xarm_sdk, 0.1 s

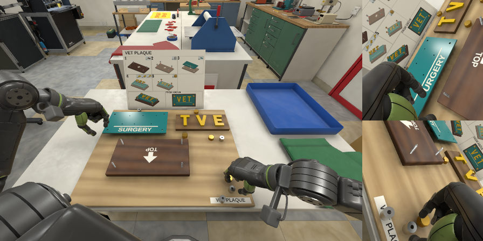R 339 -45 58, 1 0 -100, 45 89 1, 17, tips 15 24 125, 15 69 125, 6 44 75, -10 40 66, -22 39 60. L 294 424 164, -1 -1 -100, -98 19 1, 17, tips 15 -25 125, 15 -69 125, 6 -44 74, -10 -40 66, -21 -39 60. Base. Camera 96 34 532, 65 29 -70, 40 -92 0
right.set_servo_cartesian([339.3, -45.2, 57.9, 179.6, 0.6, 153.4])
right.set_gripper_position(151)
right.move_thumb(15.2, 24.5, 124.5)
right.move_index(15.4, 69.4, 125.4)
right.move_middle(6.1, 43.7, 74.6)
right.move_ring(-10.0, 40.2, 66.3)
right.move_little(-21.5, 39.0, 59.7)
left.set_servo_cartesian([294.1, 424.1, 164.0, 179.7, -0.4, -100.8])
left.set_gripper_position(148)
left.move_thumb(15.2, -24.8, 124.6)
left.move_index(15.3, -69.2, 125.3)
left.move_middle(6.2, -43.7, 74.3)
left.move_ring(-9.9, -40.1, 66.0)
left.move_little(-21.5, -39.2, 59.5)
base.move(0.0, 0.0, 0.0)

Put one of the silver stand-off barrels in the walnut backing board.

right.set_servo_cartesian([337.9, -43.3, 53.4, 179.6, 0.6, 153.5])
right.set_gripper_position(154)
right.move_thumb(15.3, 24.4, 124.8)
right.move_index(15.3, 69.5, 125.0)
right.move_middle(6.0, 43.3, 74.5)
right.move_ring(-10.0, 40.2, 66.6)
right.move_little(-21.2, 39.0, 60.0)
left.set_servo_cartesian([294.1, 424.0, 164.0, 179.7, -0.4, -100.8])
left.move_thumb(15.3, -24.4, 124.8)
left.move_index(15.3, -69.4, 125.0)
left.move_middle(6.1, -43.7, 74.7)
left.move_ring(-10.0, -40.5, 66.5)
left.move_little(-21.2, -39.2, 59.9)
